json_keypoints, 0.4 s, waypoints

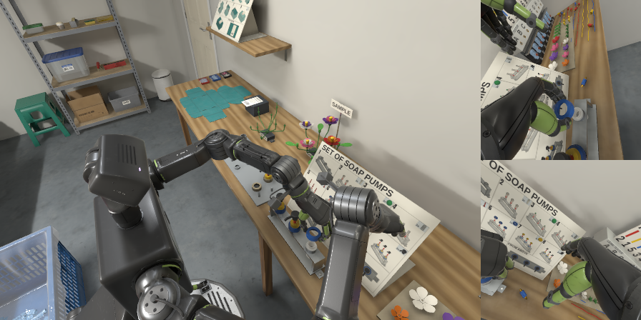R 530 -311 269, 0 0 -100, 100 0 0, 96, tips 15 -12 123, 21 106 124, 4 106 125, -13 107 122, -28 104 102. L 479 -185 159, -1 0 -100, -49 87 0, 34, tips 16 -23 124, 24 -73 125, 6 -72 125, -10 -42 56, -22 -42 51. Base. Camera 134 -522 849, 29 71 -65, 89 -45 -9
{"right": {"points": [530.6, -310.9, 389.0, 472.3, -310.6, 269.2, 588.3, -310.6, 268.8], "thumb": [15.0, -12.0, 123.1], "index": [21.1, 105.6, 124.2], "middle": [4.0, 106.3, 125.3], "ring": [-12.5, 106.7, 121.6], "little": [-28.1, 104.4, 102.2]}, "left": {"points": [480.0, -184.2, 279.3, 465.9, -161.3, 159.3, 492.5, -208.3, 159.4], "thumb": [15.7, -23.5, 124.2], "index": [24.1, -72.7, 125.5], "middle": [6.3, -72.4, 125.4], "ring": [-10.0, -42.2, 56.0], "little": [-21.9, -42.0, 50.7]}, "base": [0.0, 0.0, 0.000]}

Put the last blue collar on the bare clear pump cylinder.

{"right": {"points": [530.5, -310.7, 389.1, 472.2, -310.6, 269.3, 588.2, -310.6, 269.0]}, "left": {"points": [478.8, -188.1, 243.6, 468.7, -172.0, 123.5, 488.0, -206.2, 123.7], "thumb": [17.3, -45.4, 118.2], "index": [22.6, -60.5, 122.5], "middle": [5.9, -60.3, 122.0], "ring": [-10.5, -41.7, 56.6], "little": [-21.2, -41.2, 51.4]}, "base": [0.1, -0.1, 0.000]}
